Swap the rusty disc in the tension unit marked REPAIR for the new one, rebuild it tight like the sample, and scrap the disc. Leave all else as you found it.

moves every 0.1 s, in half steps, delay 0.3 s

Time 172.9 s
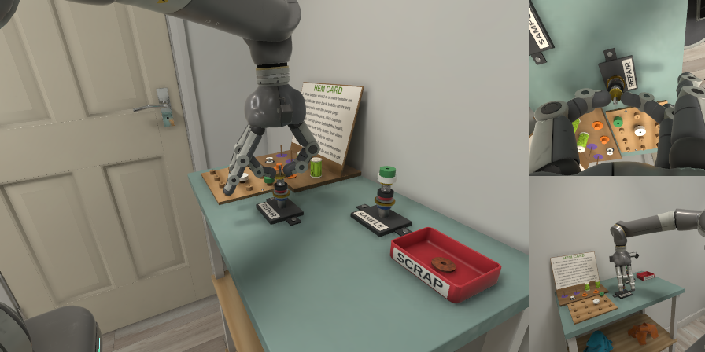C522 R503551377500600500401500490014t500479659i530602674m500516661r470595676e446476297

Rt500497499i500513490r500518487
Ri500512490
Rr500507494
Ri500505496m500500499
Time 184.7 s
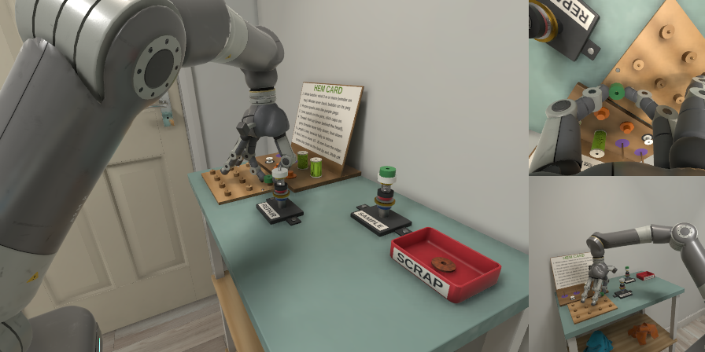C522 R497563408500600500416500554021t500476675i530613667m500520678r470617663e466490314

R500460500i500496502r500492505
R500444496i500494503r500492505e490494504
R502416492500496500500i500494504r500492505e484490507
R503406480500490500500i500493504r500492504e478484501
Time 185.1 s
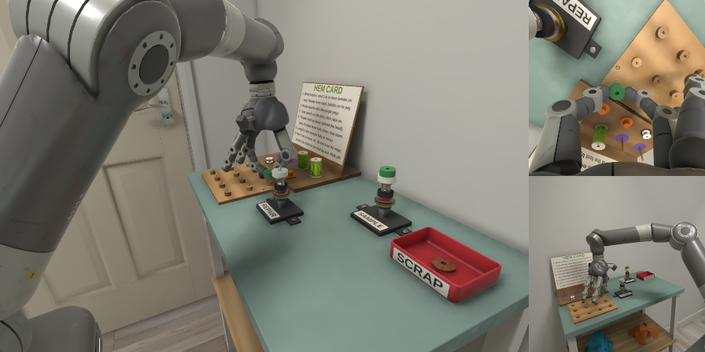C522 R497558408500600500416500554020t500477675i530609669m500521678r470609669e465489314

R506420460498478500500
R512446441498468500500i500498501
R513472433500464500500i500498500r500497501
R513488431498464500500
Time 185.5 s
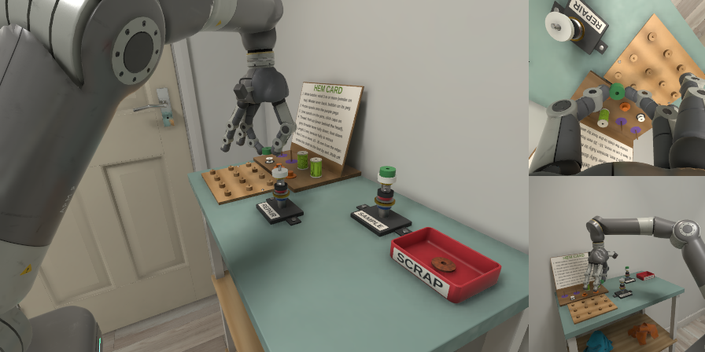C522 R498539405500600501413500549020t500477675i530601674m500521678r470598675e460485313

R513496433498464500500i500498501
R511502437498464502500i500497501
R511510437498466502500e486490455
R510520450500472500500e490494460
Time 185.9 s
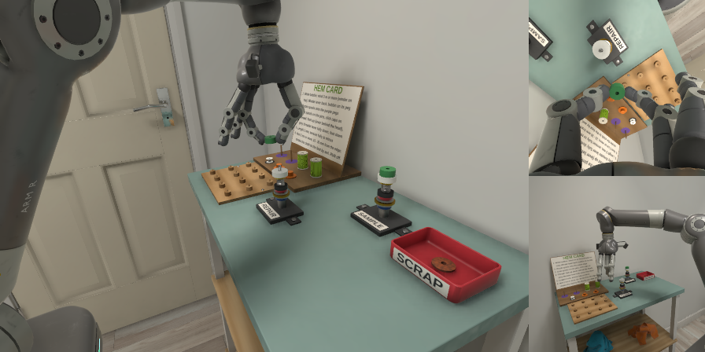C522 R500534392501600500404500527020t500477675i530598675m500521678r470595676e456482305

R507530470500484500500e495498472
R502532488498494500500
R500520498
R500506500500500500500
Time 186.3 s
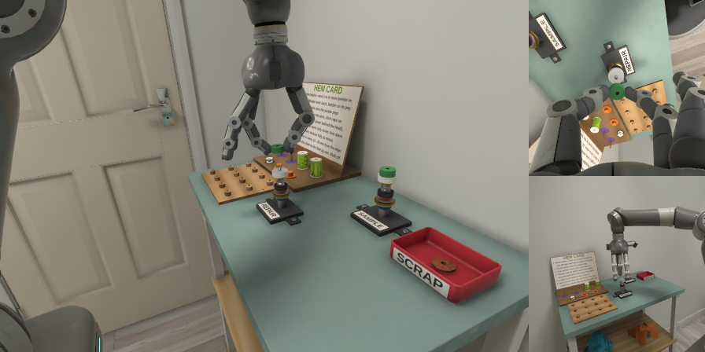C522 R503537378500600501400500500020t500477675i530595676m500521678r470594676e452479294

hold
hold
R500506500
R502512500
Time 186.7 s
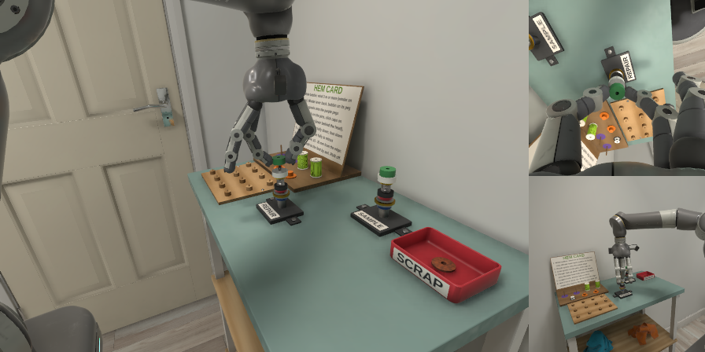C522 R503540378500600500400500499020t500477675i530595676m500521678r470594676e452479294

R502514500
R500514500
hold
hold
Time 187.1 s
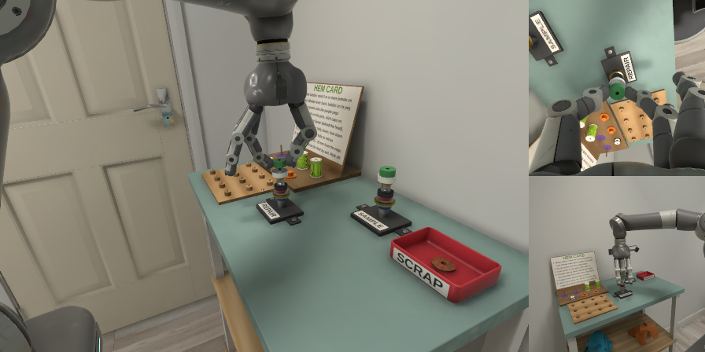C522 R503542378500600500400500499020t500477675i530595676m500521678r470594676e452479293

R500502500500536500500
R500502500500574500500
R500502500500594500500
R500502500500602500500e480490511
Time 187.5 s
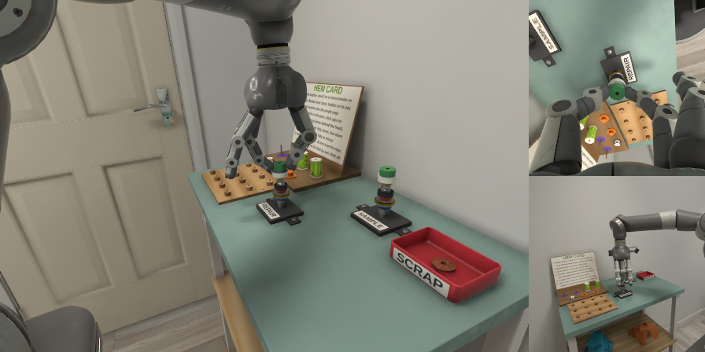C522 R503543378500600500400500510020t500477675i530595676m500521678r470594676e452479294

R500500500500604500500
R500502500500604500500
R500502500500602500500
R500500500500598500500
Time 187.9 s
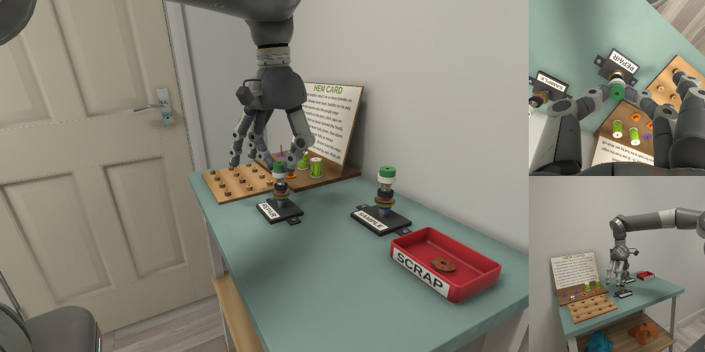C522 R503543378500600500434500575020t500477676i530595676m500521678r470594676e447477297

R500500500500598500500e484496509
R500502500500598498500
R500502500500598500500
R500500502500598500500
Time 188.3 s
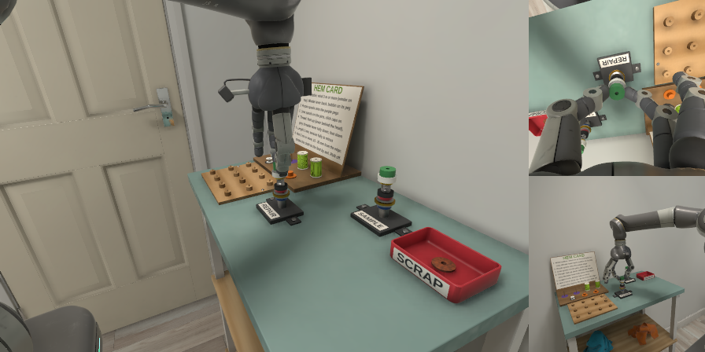C522 R503543378500600500505500600020t500477676i530595676m500520678r470594676e443475300

R500500502500598500500
R500500502500598500500
R500502500500600500500e492498504
R498500502500600498500
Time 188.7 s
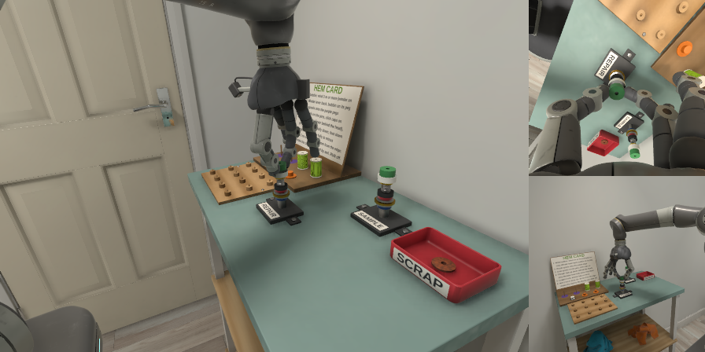C522 R503543378500600500572500569020t500477676i530595676m500520678r470594676e440474302

R500500502500598500500
R500500502502598500500
R500500502502598500500
R500500502500598498500
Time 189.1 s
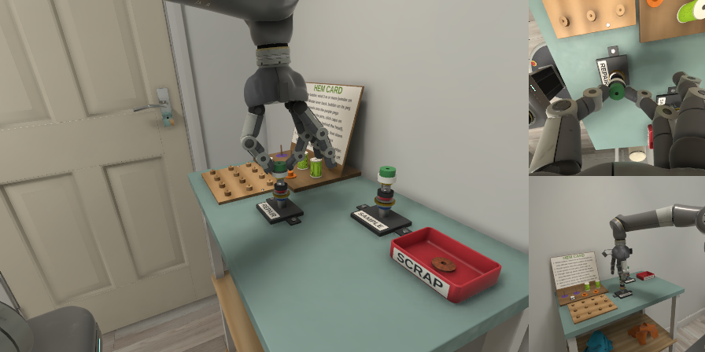C522 R503543378500600499600500509020t500477676i530595676m500520678r470594676e438474303

R500500502500598500500
R500500502500598500500e500500502
R502500502500598500500
R502500502500598500500
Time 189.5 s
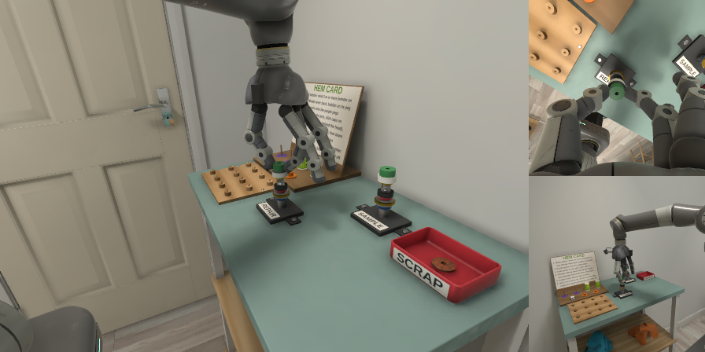C522 R503543378500600500573500431020t500477676i530595676m500520678r470594676e436473305

R502500502500598500500
R502500502500598500500
R502500500500598498500
R502500500500600498500
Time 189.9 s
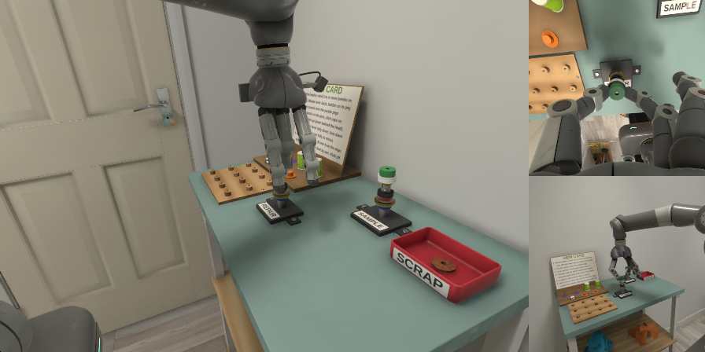C522 R503544378499600500506500400020t500477676i530595676m500521678r470594676e435473306

R502500500500598500500
R502500500500598500500
R502500500500572500500
R502500500500532500500
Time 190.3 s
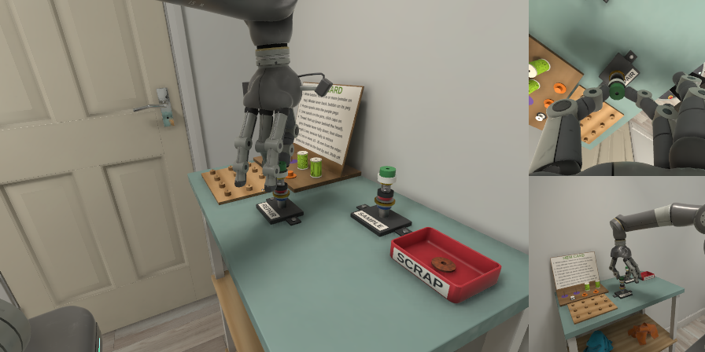C522 R503544378500600500435500424020t500477676i530595676m500521678r470594676e434473307

hold
hold
Rt500510496m500484494
Rt500503499m500495499
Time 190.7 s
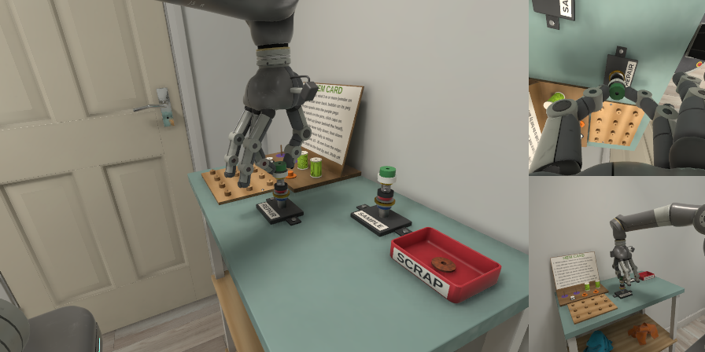C522 R503544378500600500414500449020t500477676i530595676m500521678r470594676e433473308

Rt500499500m500501500
Rt500498500m500502500
Rt500496500m500502500
Rm500502500
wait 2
R498500500500492500500i500512494r500513494
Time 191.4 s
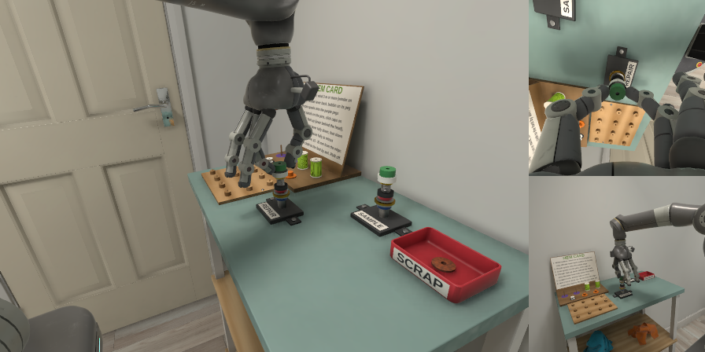C522 R503544378500600500414500449027t500474676i530595676m500524678r470594676e434473308

R498500500500458500500i500517491r500520489e506500494
R498500500500426500500t500499500i500517490r500522486
R500500500500410500500i500515489r500515490
R500500502500404500500i500513490r500511491
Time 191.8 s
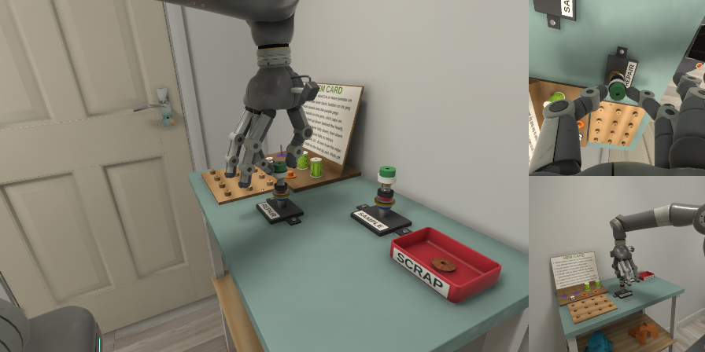C522 R503544378500600500418500443029t500473676i530601673m500525678r470602673e434473307

R500500500500402500500
R500500498500402500500i500505496r500504496
R500498500500400500500i500503498
R502498500500402500500
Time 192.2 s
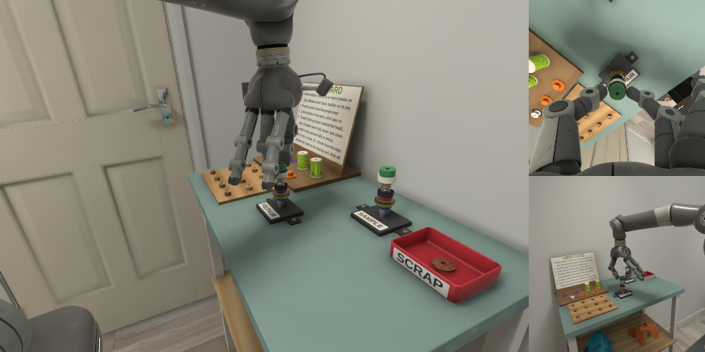C522 R503544378500600500473500404030t500472676i530620660m500525678r470621660e435473307

R500500500500402500500e510502490
R500500498500402500500r500501500
R500500498500402500500
R500500500500402500500
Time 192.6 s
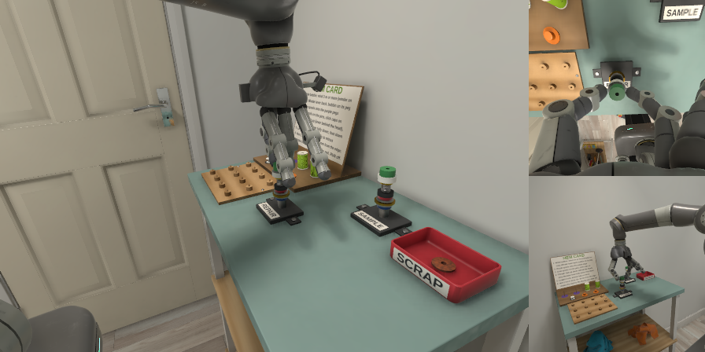C522 R503544378500600500539500408030t500472676i530625657m500525678r470624657e435473306

R498500500500402500500
R500500500500402500500
R500498500500402502500
R500498500500402500500e516504489
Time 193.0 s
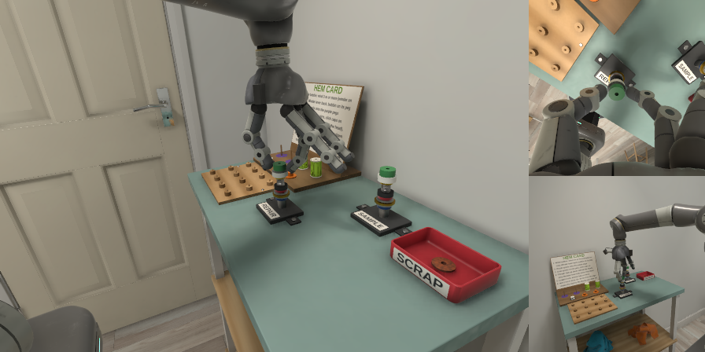C522 R503543378501600500595500469030t500472676i530625657m500525678r470625657e437473304

R500500500500402500500
R500500498500402500500
R500500500500402500500
R502500500498402500500
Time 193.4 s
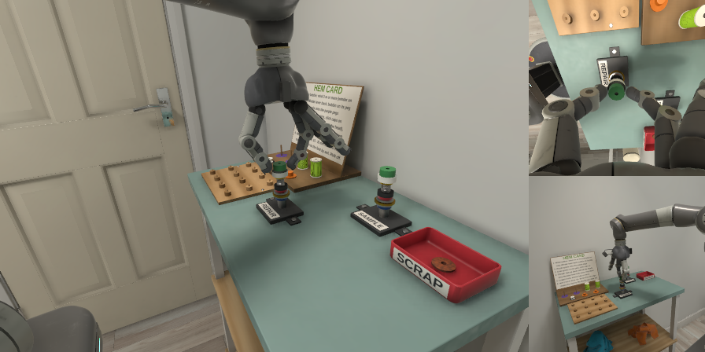C522 R503543378500600500590500543030t500472676i530625657m500525678r470625657e439474302

R500500500498402500500
R500500500500402500500e515504487
R500498498500402500500
R500500500500402500500
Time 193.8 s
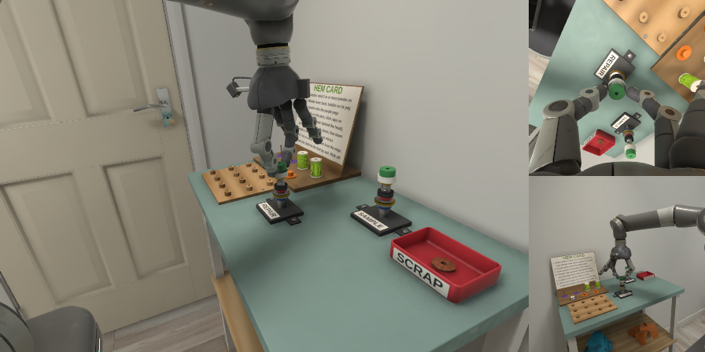C522 R503543378500600500536500593030t500472676i530625657m500525678r470625657e442475301

R500500502500400500500
R500500500500398500500e523510487
R502500498500398500500
R500500500500398500500
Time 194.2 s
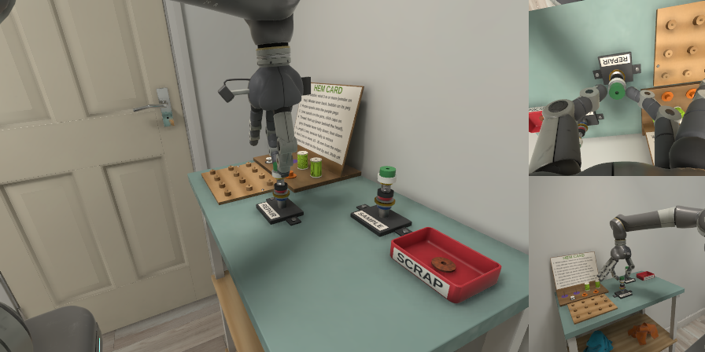C522 R503543378500600500471500596030t500472676i530625657m500525678r470625657e444475298

R498500502498396500500e529512485
R500500500498400500500e553526474
R502500498500434500500e547526474
R502500500500474500500
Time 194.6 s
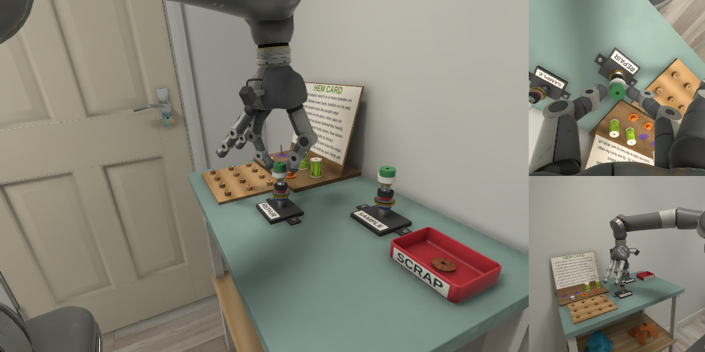C522 R503543378500600501412500547030t500472676i530625657m500525678r470625657e449477295

hold
hold
R500500498t500503500m500497500
Rt500511500m500488500
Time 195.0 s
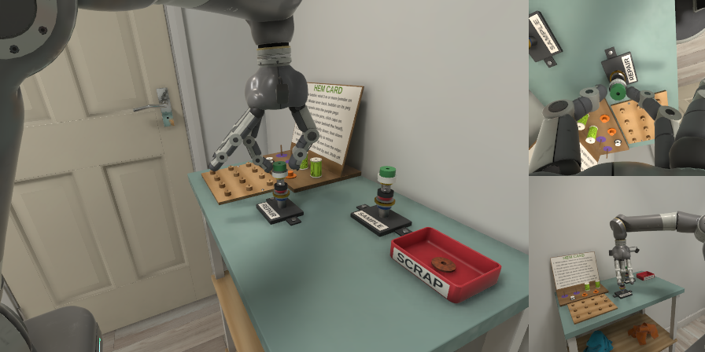C522 R503543378500600500400500498030t500472676i530625657m500526678r470625657e457482291

Rt500506500m500495500
R500500498t500503499i500499501m500493497r500499501
Rt500507496i500495504m500485493r500495504
Rt500512494i500491507m500478490r500492507
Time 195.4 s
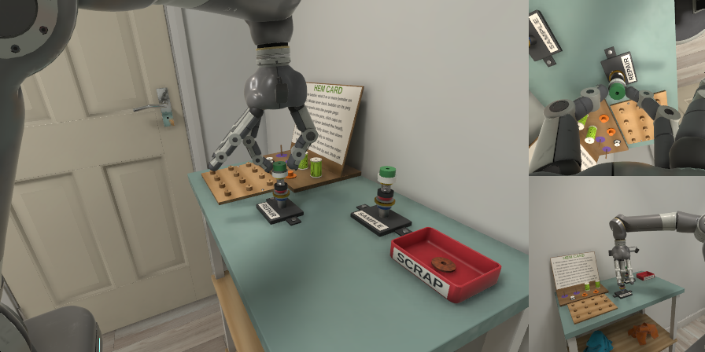C522 R503543378500600500400500498023t500476676i530625657m500522679r470625657e456481291

R500500500500502500500i500492506m500480491r500493506
R500498500500530500500t500514495i500492506m500478491r500492506
R500498500500566500500i500492505r500491506
R500498498500590500500i500492505r500492505e463480520
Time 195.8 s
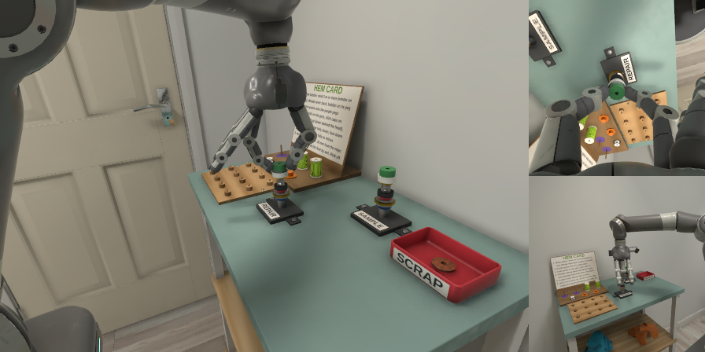C522 R503543378500600500400500499021t500476675i530618663m500521678r470619662e456481291

R500498498500598500500i500492505r500492505
R500498500500602498500i500492505r500492505
R500498498500604498500i500492505m500479492r500492505
R500498498502602500500i500491504r500493503
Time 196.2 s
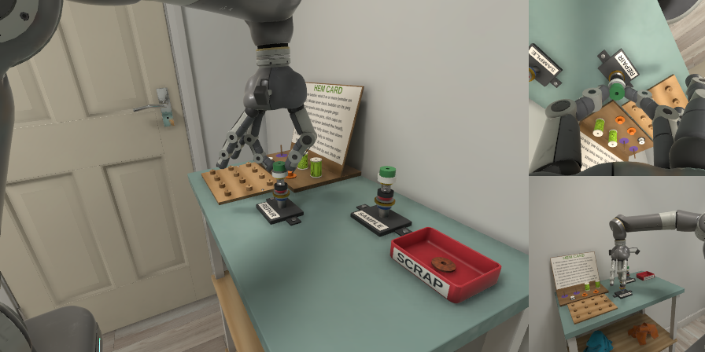C522 R503543378499600500409500540021t500477675i530609668m500521677r470610668e452479294

R500498498502600500500
R500498500500600500500i500495502r500496501
R500498500500598500500m500478491r500496502
R500498500500598500500e488496508
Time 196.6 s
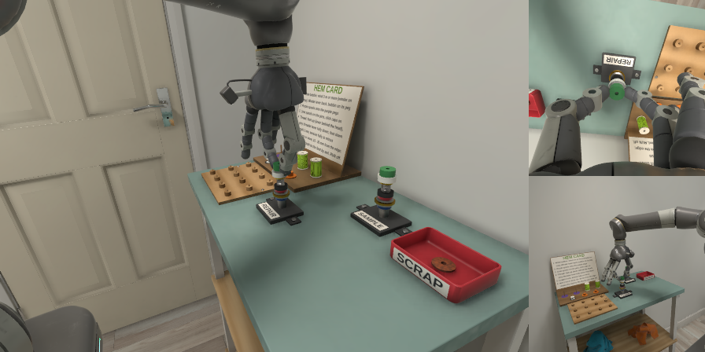C522 R503543378500600500464500593021t500477675i530599674m500521678r470601674e446476297

R500498500500598500500
R500498500500598500500
R498498500500598498500
R498498500500598500500
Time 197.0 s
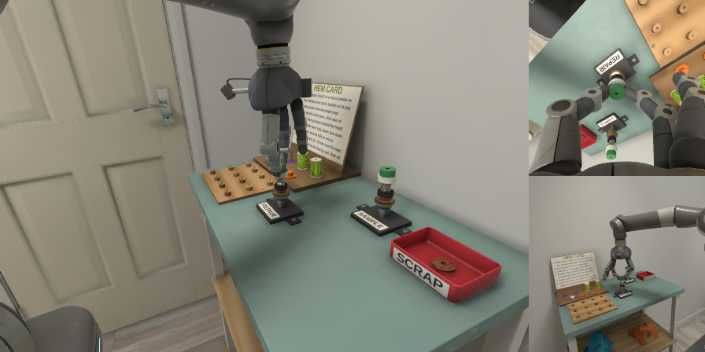C522 R503543378500600500538500592021t500477675i530595676m500521678r470596676e442475300

R500498500500598500500
R500498500500598500500e496498504
R500498500500598500500
R500498500500600500500
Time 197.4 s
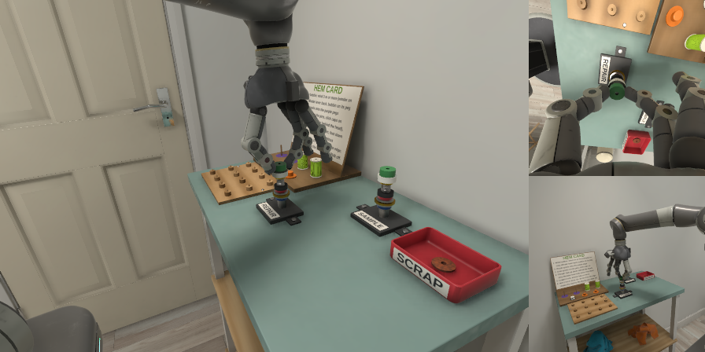C522 R503544378500600500595500532020t500477675i530595676m500521678r470595676e439474303

R500498500500600498500
R500498500500598498500
R500498500500598500500
R500498500500598500500
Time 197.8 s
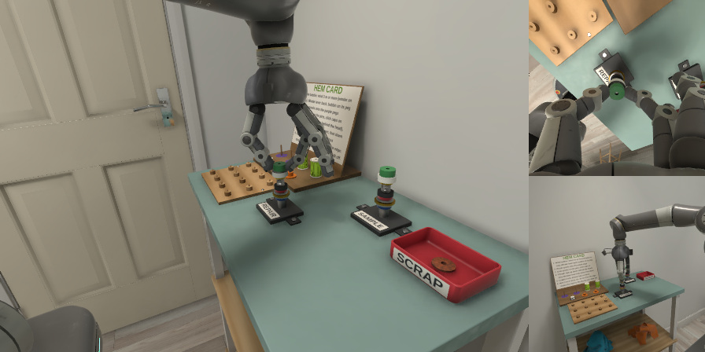C522 R503543378500600500594500466021t500477675i530595676m500521678r470595676e438473304

R500498500500598500500
R500498500502598500500e498500500
R500498500500600500500
R500498500500600500500
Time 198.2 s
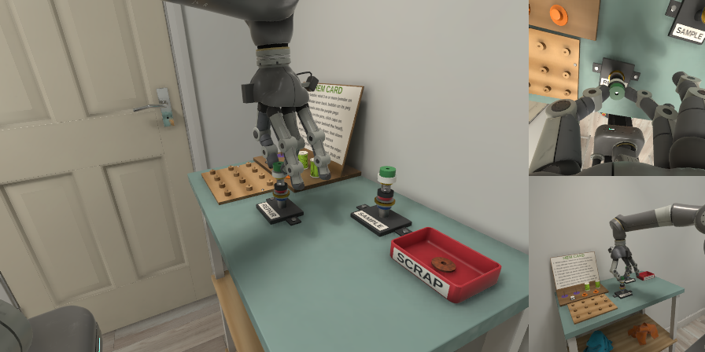C522 R503544378500600499537499407020t500477675i530595676m500521678r470595676e436473306

R500498500500598498500
R500496500500598498500
R500498500500598500500
R500498498500580500500
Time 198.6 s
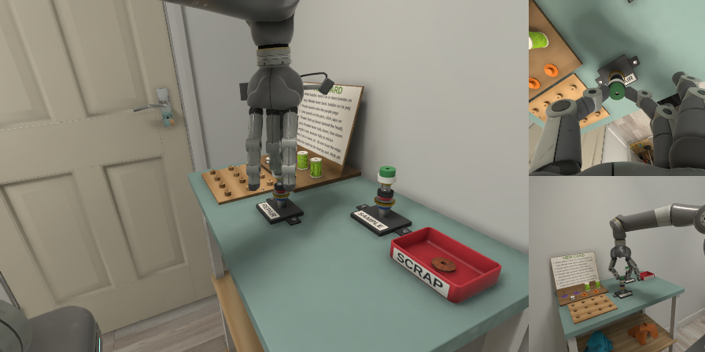C522 R503544378500600500462500407020t500477675i530595676m500521678r470595676e434473307

R500498500500540500500
hold
hold
hold
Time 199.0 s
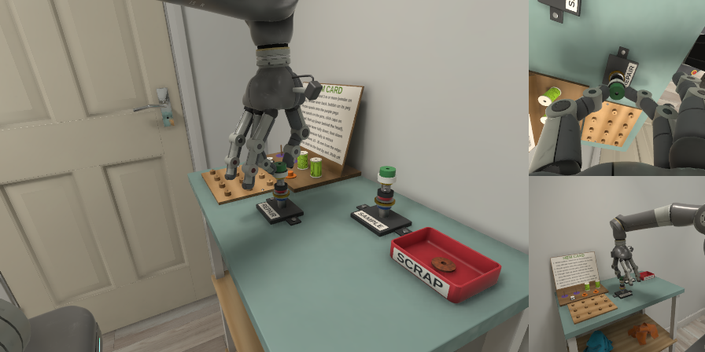C522 R503544378500600500415500448020t500477675i530595676m500521678r470595676e434473307

hold
R500496498
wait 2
Rt500511496m500483493
Rt500504499m500493498
Rt500499500m500501500
Rt500498500m500502500
Rt500497500m500503500
R500498500
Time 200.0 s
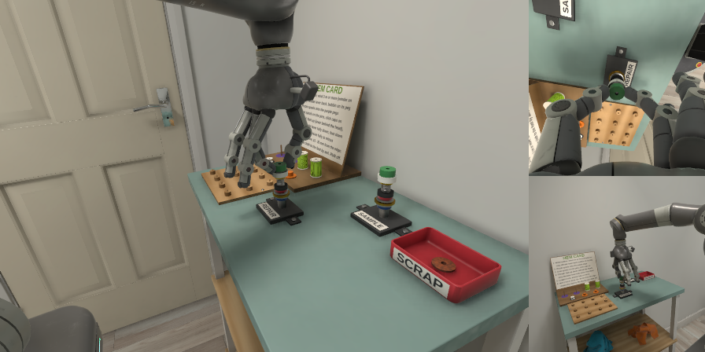C522 R503543378500600500414500449021t500476675i530595676m500521678r470595676e434473307

hold
Ri500512494m500501500r500512494
R500500500500496500500i500517491m500501500r500519489
R500500500500468500500i500517490r500519489
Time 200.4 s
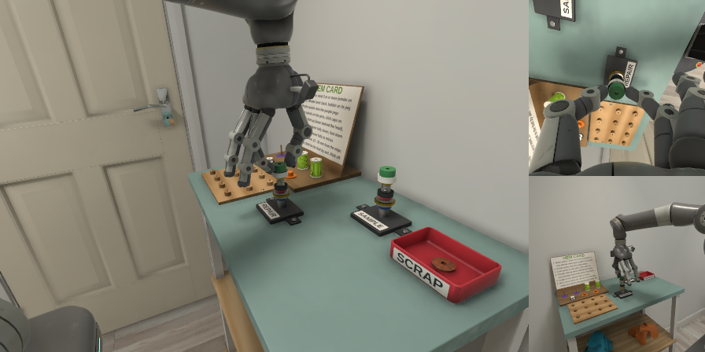C522 R503543377500600500414500449028t500473676i530595676m500524678r470595676e434473307

R500500500500432500500t500499500i500516489r500516489
R500500500500412500500i500513490r500511491
R500500500500404500500i500510492e510502492
R500500500500402500500r500505496
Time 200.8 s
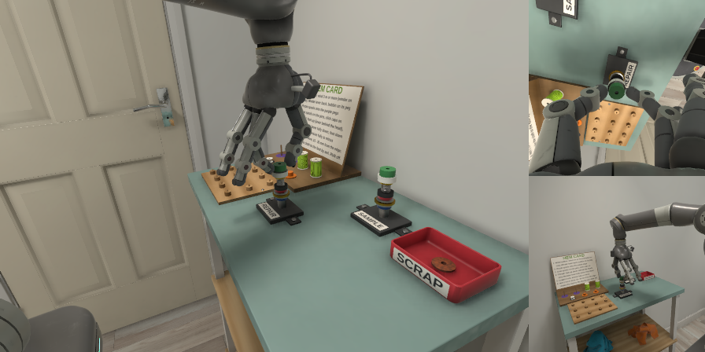C522 R503543378500600500424500435029t500473676i530612667m500525678r470615665e434473307

R502500500500402500500
R498500500500400500500
R500500500500402500500i500501499r500505496
R500498500500402500500
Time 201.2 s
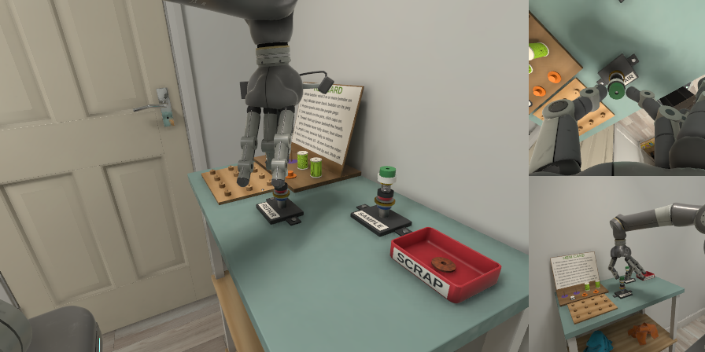C522 R503543377500600500488500401030t500472676i530623658m500525678r470619662e435473306

R500500500500402502500r500502498
R498500500500402502500e512502492
R500500500500402500500
R500500498500402500500
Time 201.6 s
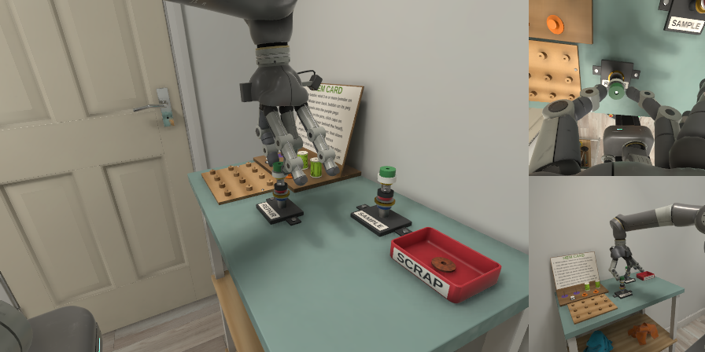C522 R503543378500600500552500415030t500472676i530624657m500525678r470624658e436473305

R500500500500402500500
R502500500500402500500
R500500500500402500500e512504490
R500500500500402500500
